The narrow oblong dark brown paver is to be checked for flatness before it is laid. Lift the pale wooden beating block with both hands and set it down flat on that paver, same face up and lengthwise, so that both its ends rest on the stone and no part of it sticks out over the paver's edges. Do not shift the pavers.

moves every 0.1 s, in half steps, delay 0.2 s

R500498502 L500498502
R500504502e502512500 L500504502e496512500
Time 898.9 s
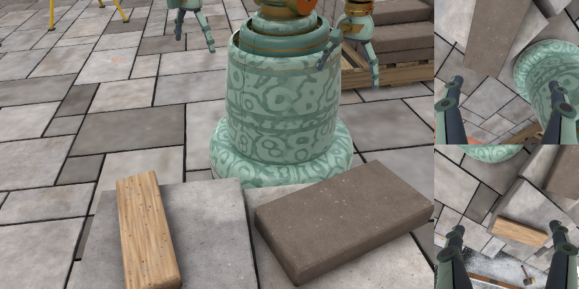C539 R486558395500600500568500427083t500451596i500549597e444521442 L549568372500600500432500573083t500550596i500451597e603538402

R500520502e504538500 L500518502e489532505
R500538502e504562500 L500536502e485552510
R500548502e504572498 L500548502500500498500e484562514
R500550502500500498500e504572498 L500550502e484562514
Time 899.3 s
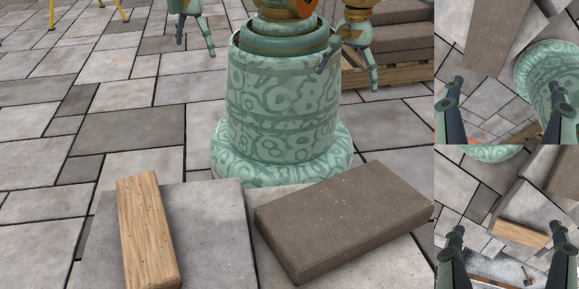C539 R486561395500600500568500427083t500450596i500549597e445525442 L549571372500600501432500573083t500550596i500451597e602540403

R500546502e502566498 L502546500500500500500e470576522
R500536502e501560494 L502540500e466576520
R500520502498500502500e501550490 L500528500502500500500e478556505
Re503528494
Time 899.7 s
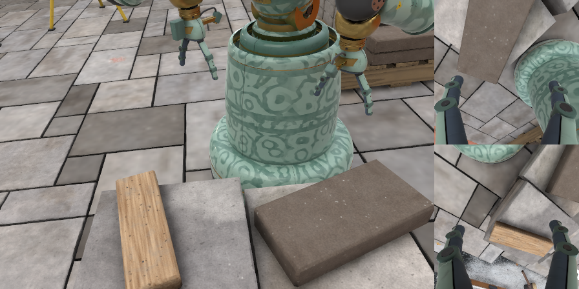C539 R486572395501600500568500427083t500450596i500549597e445540441 L549582372501600501432500573083t500550596i500451597e598555408

hold
hold
hold
hold
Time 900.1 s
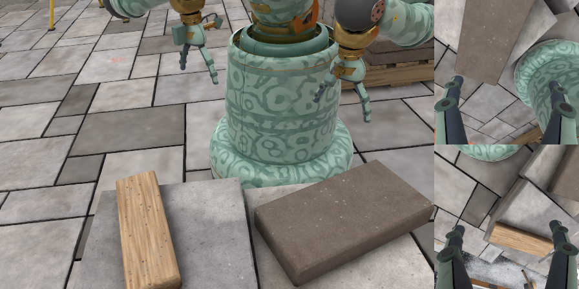C539 R486573395500600500568500427083t500450596i500549597e445547440 L549584372501600502432499573083t500550596i500451597e595562408

E500448
hold
hold
hold
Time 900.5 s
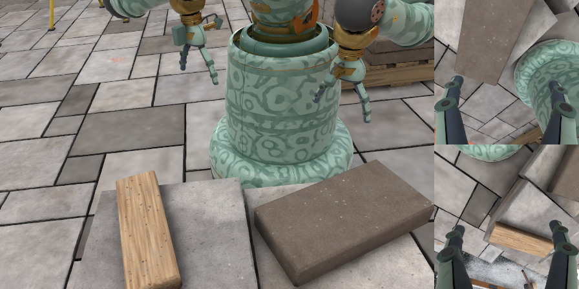C539 R486574395500600500568500427083t500450596i500549597e445547440 L549584372501600502432499573083t500550596i500451597e595562408

hold
hold
Lt500501500i500499500
Lt500506497i500494497
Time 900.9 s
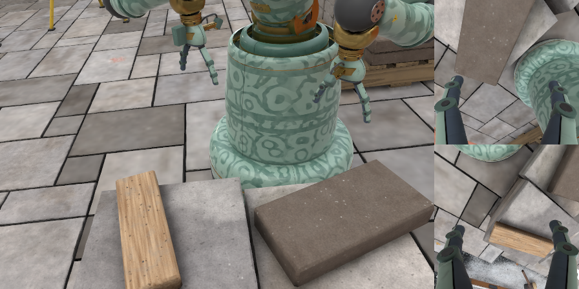C539 R486574395500600500568500427083t500450596i500549597e445547440 L549584372501600502432499573083t500550596i500451597e595562408

Lt500514491i500485491
Lt500520486i500480486
Lt500518485i500481485
Lt500511490
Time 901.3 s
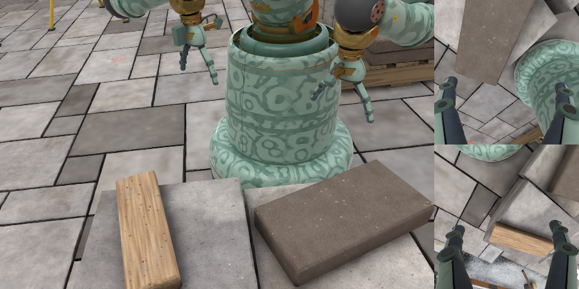C539 R486574395500600500568500427083t500450596i500549597e445547440 L549584372501600502432499573083t500558592i500442593e595562408

hold
hold
hold
Rt500499500i500501500
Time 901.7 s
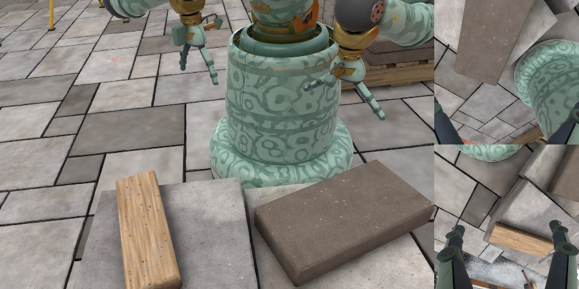C539 R486574395500600500568500427083t500450596i500549597e445547440 L549584372501600502432499573083t500572580i500427580e595562408

Rt500494497i500507497
Rt500485491i500515491
Rt500480486i500520486
Rt500482485i500518485
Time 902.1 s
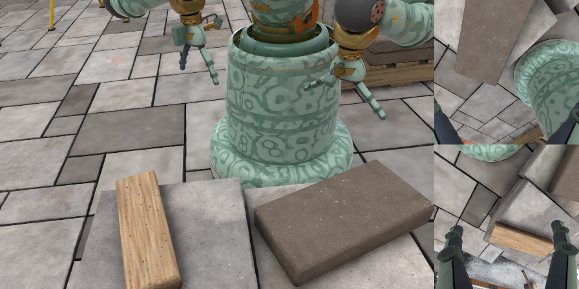C539 R486574395500600500568500427083t500447595i500552596e445547440 L549584372501600502432499573083t500573579i500427580e595562408

Ri500512489
hold
hold
hold
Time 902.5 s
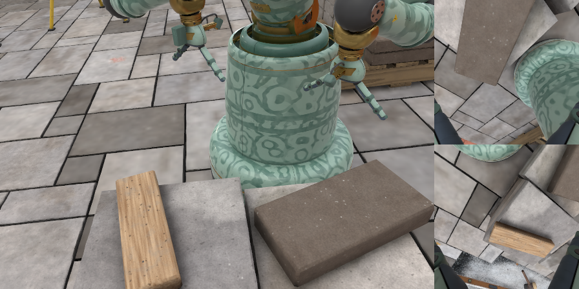C539 R486574395500600500568500427083t500428580i500570583e445547440 L549584372501600502432499573083t500573579i500427580e595562408

R498510500500510498500t500509508i500493505e495498505 L496506500498508498500t500491508i500509508e511486489
R496524499498520496500t500504505i500497503e489494509 L490514499496520499500t500496504i500505505e521472475
R492534499497528492500t500512510i500482513e484492514 L481522496494530499500t500488510i500520515e523462461
R488542497497536490500t500506504i500496502e486504520 L473528491494536499500t500494504i500504502e519458441
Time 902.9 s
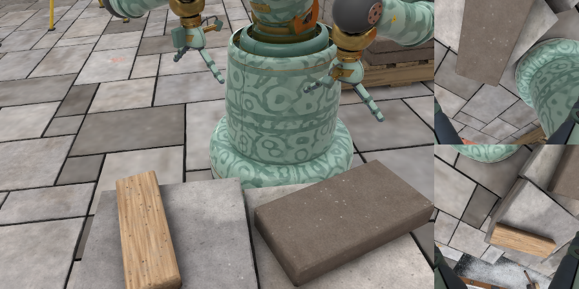C539 R486575395501600500565499424083t500430583i500568585e445547440 L549585371502600501435501576083t500569583i500430583e596561408

R481550492495544489500t500505504i500493505e493520529 L458532487492544499500t500495504i500502501e501464423
R474554489494552487500t500519509i500470509 L443534483490552497500t500503497i500499498
R468554488494554487500t500501500i500505495 L433534478490554497500t500499500i500505503
R466552488494554487500t500511505i500490502e508540535 L424532475490554497500i500501501
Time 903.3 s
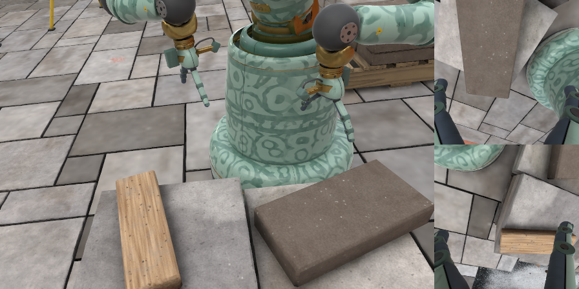C539 R483585393508600495540493409083t500438589i500557594e442548445 L541592369503600495460506592083t500562589i500438589e600552396

R464546484494554487500t500491495i500517490e510536533 L414530472490556497500t500498502
R460544483494556487500 L408528471490556497500
R457540481494554487500 L404526472492554497500
R456536483494552487500t500497498 L402524470492554499500
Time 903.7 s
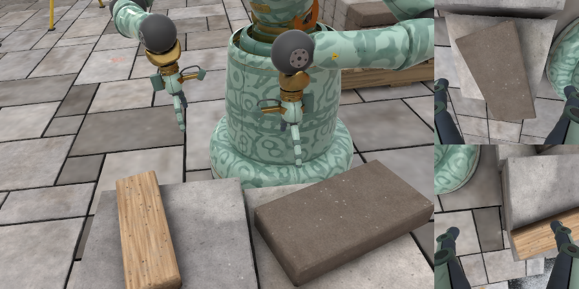C539 R475596390514598487499487401083t500444592i500552594e444555452 L524599363501599487500513599083t500562589i500439590e588556382

R456532483495552489500 L399520468490552499500
R457530481495550489500 L399518468490550499500
R457528479495550489500 L399516468490550497500
R457526481495550489500i500501500 L399516466492550497500e404512492
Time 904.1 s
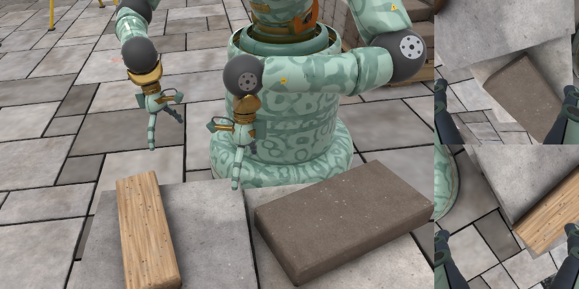C539 R466604385516596477460485410083t500438589i500560590e446560457 L503605356496598480538519590083t500562589i500439590e569563376

R457522481494550487500 L399514466492550497500
R457522481494550487500 L401514468492552499500
R459520481495548489500 L406512469490550499500
R462518483495546489500 L410512471490548497500
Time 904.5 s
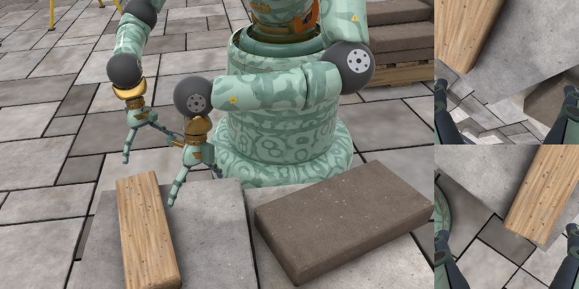C539 R456610381515593468428488431083t500438589i500562589e448562457 L481608348491597477569523569083t500562589i500439590e549565373

R468516486497542490500 L424510475492542497500
R474512489497536492500 L439508479494536499500
R483508492497526494500 L456506485496528500500
R487506496498518496500 L471502492496518500500
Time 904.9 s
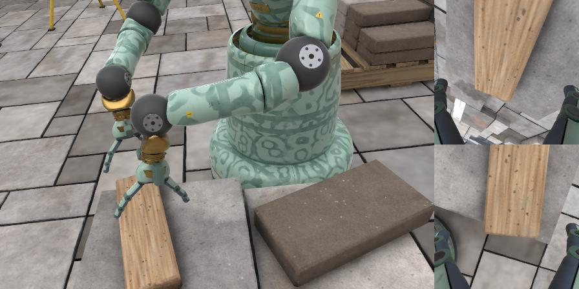C539 R448614377511591461409493459083t500438589i500561589e451564456 L463611342484596475588525541083t500562589i500439590e531561372

R494502499498510498500 L485500496498510500500
hold
hold
hold
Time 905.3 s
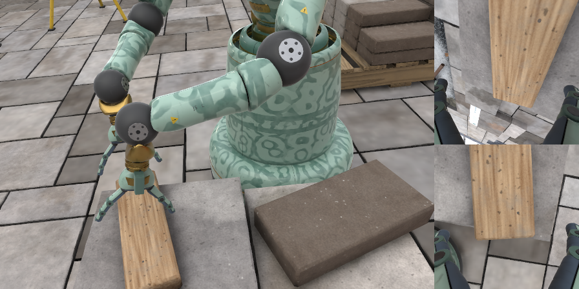C539 R446616376508590458405495470083t500438589i500561589e452565455 L457612340481595475592526529083t500562589i500439590e524559373

hold
L502496502
R502494502 L504494503
hold
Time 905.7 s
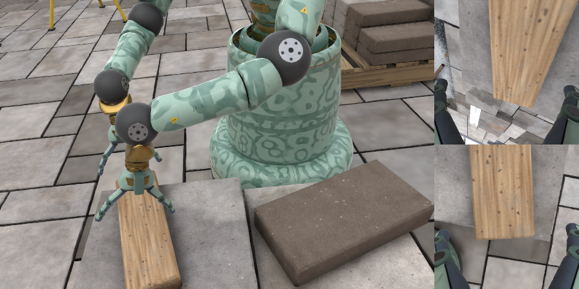C539 R446616376508590458405495470083t500438589i500561589e452565455 L457612340481595475592526529083t500562589i500439590e524559373

hold
hold
R502508500506500501500 L502514500501500496500
R504520500510500503500 L504532500501500492500
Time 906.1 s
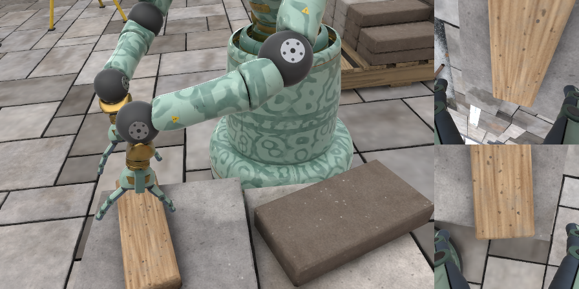C539 R446615376508590458405495470083t500438589i500561589e452565455 L458612340481595475592526529083t500562589i500439590e524559373

R504530500511500505500 L502546502501500494500
R504534500509500505500 L504552501501500496500
R502528500 L504546501
R500522502502500500500t500505503i500495503 L502536502500500498500t500495503i500505503
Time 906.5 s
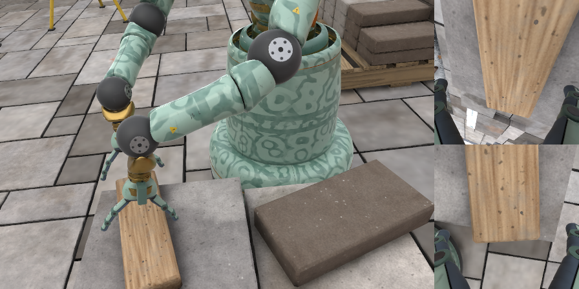C539 R446620375506593464405495469083t500438589i500561589e454564452 L458620340485596477593522530083t500562589i500439590e520559375

R500516502t500510506i500483508 L502524502t500489506i500517508
R502512502t500504503i500495503 L502512502t500495503i500505503
Rt500515506i500476507 L502504502t500485506i500524507
R500500502t500498499i500504498 Lt500502499i500496498
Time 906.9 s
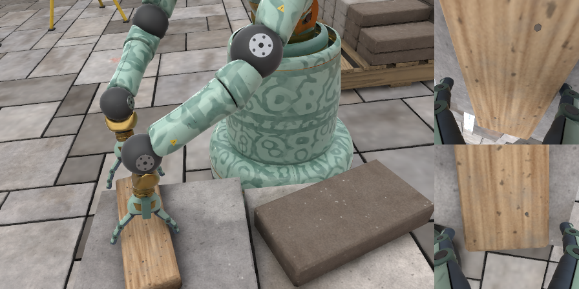C539 R446625375506594466405495469083t500444593i500554594e456564449 L458627340486596477593520530083t500555593i500447594e514558379

Lt500504498i500494497
Rt500503501i500487503 Lt500497501i500515504
Rt500526506i500454500 Lt500475507i500547502
Rt500546503i500432483 Lt500456504i500568486
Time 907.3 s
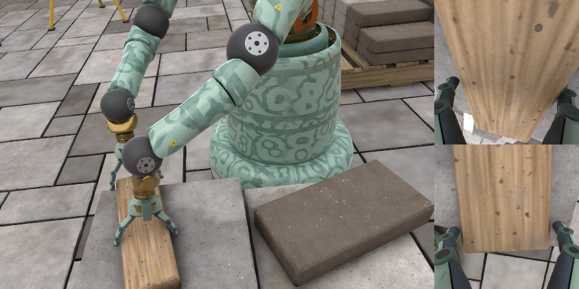C539 R446626375506594466405495469083t500445593i500553594e457564448 L458628340486596477593520530083t500556593i500446594e512557379

R502498502t500512504i500486503 L504496503t500451499i500570474
Rt500531503i500458496 Lt500451498i500569472
Rt500549496i500437478 Lt500450497i500568469
Rt500553493i500432471
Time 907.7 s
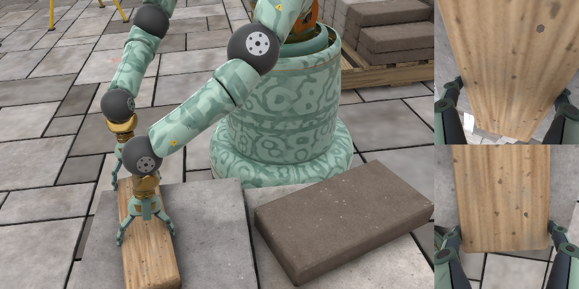C539 R446626375506594466405495469083t500451596i500545597e457564448 L458628340486596477593521530083t500549595i500454596e512557379

hold
R500496502
R500486500 L500486502
R500472500e486494504 L502472502
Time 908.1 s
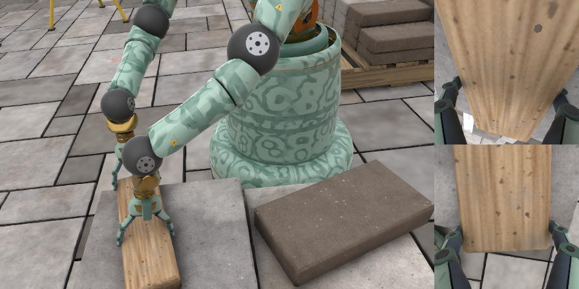C539 R447626375506594466405495469082t500453596i500545597e457564449 L458628340487596477593520530083t500547596i500452596e512557379

R500452502t500550493i500430470e477490511 L502450502
R502438502 L502434504
R500440502 L502436504
R500452502 L502450504
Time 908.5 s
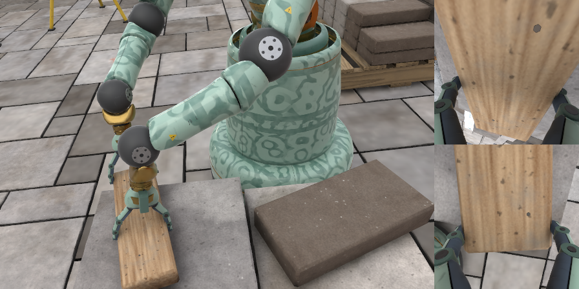C539 R446619375506594466405495469082t500454596i500547596e454563451 L458621340486596477593520530083t500547596i500452596e517558376

R500472500 L502470502
R500488500
hold
hold
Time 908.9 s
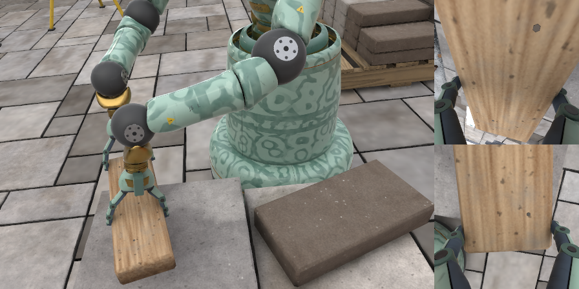C539 R447611375506594466405495469082t500454596i500547596e451562453 L458613340486596477593520530083t500547596i500452596e522558373

R512496503500496500500 L521494506500496500500
R527492505500492500500 L541490509500490500500t500453497i500570469
R541490505500486500500 L558488513500486502500
R549490504500482500500 L570488516498482500500e573514487
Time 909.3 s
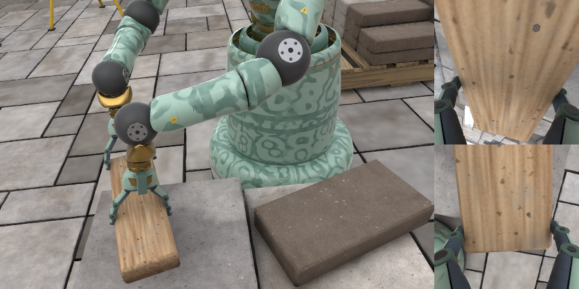C539 R448611376507594466406495467082t500454596i500546596e451562453 L461612340487596477592520532083t500547596i500452596e524559373

R559490505500480500500 L585488518498478500500
R567490506500476500500 L595490521500476500500i500571468
R571490503500474500500 L599490522500476500500
R573492503500476500500 L601492522500474500500
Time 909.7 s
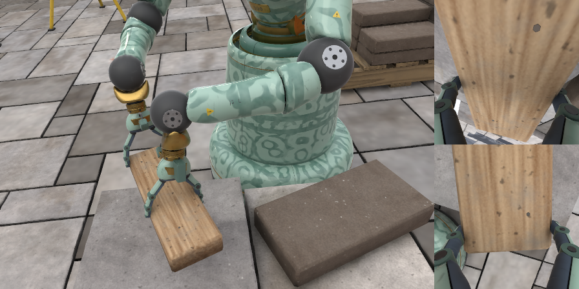C539 R459609377511594467412494454082t500454596i500546596e452564454 L477610343490596474587521545083t500547596i500452596e540562370

R575494501500476498500 L599494522500474502500
R575496501500474498500 L599496522500476500500
R575498501500474500500 L597498522500476500500
R574500499500476500500t500549494i500430469e521500477 L598498524500474500500t500454497i500571466
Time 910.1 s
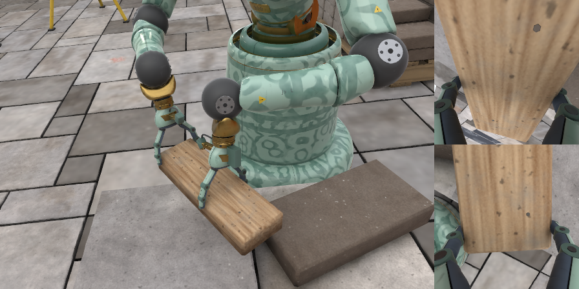C539 R475608377518594470422495437082t500453596i500546596e455565452 L499609348495596473576521561083t500547596i500452596e560562371

R576502497500476500500 L600500524498474500500
R576504497500474500500 L598504524498474500500e575450507
R578508496500474500500 L598508524500474500500
R578510496500476498500 L598510524500474500500
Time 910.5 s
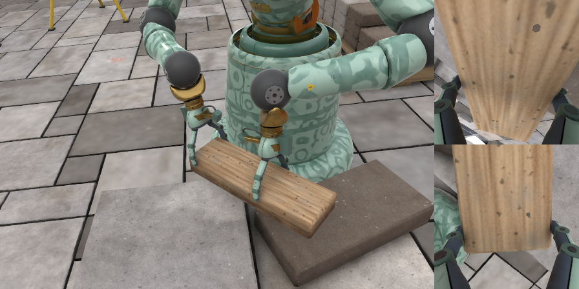C539 R491608376523594474436494424082t500454596i500546596e460566448 L520610352501596473563521575083t500547596i500452596e579556374

R580514494500476498500 L598514524500476500500
R580518494500476500500 L595518523500476500500
R578526494500476500500 L591524523500476500500
R572532493500478500500 L585530522498476500500
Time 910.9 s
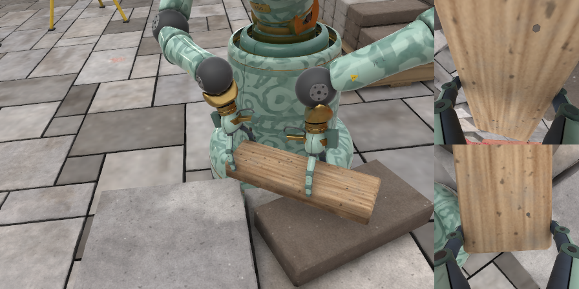C539 R508612375528594479452495413082t500454596i500546596e469567442 L541613357506596474548521585083t500547596i500452596e592542374

R560538495500482500500 L569538518498480500500
R546540496500486500500 L552540514500486500500
R528538499500492500500 L531538510500492500500
R514532500 L515534506
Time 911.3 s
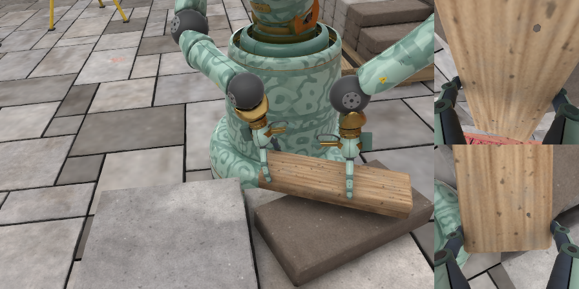C539 R522619374530594484466495406082t500454596i500546596e480566437 L558621361510596475533521592083t500547596i500452596e597533375

R504522501 L504524503t500455498i500572466
R500514500 L500514502
hold
hold
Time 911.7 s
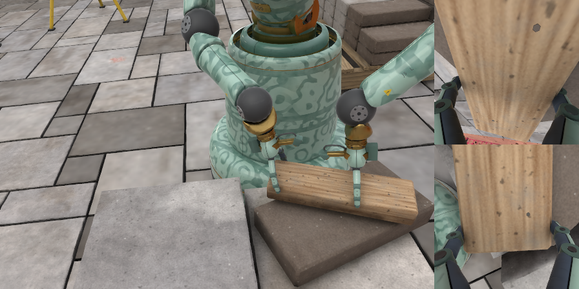C539 R525626374531594484468495405082t500454595i500546596e486566435 L561627362510596475531521593083t500547596i500452596e598538379

R500498502
hold
Rt500538500i500438483
R500496502t500513503i500468502
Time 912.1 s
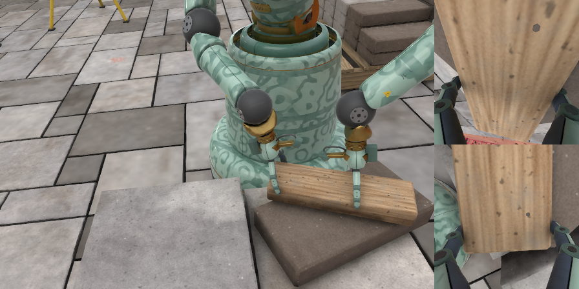C539 R525626374531594484469494405082t500453595i500546596e487565435 L561628362510596475531521593083t500547596i500452596e598539380

Rt500499500i500501500
R500494500t500497500i500504500 Lt500456498i500572464
R498494502t500496500i500506499
R496488502t500486492i500516491
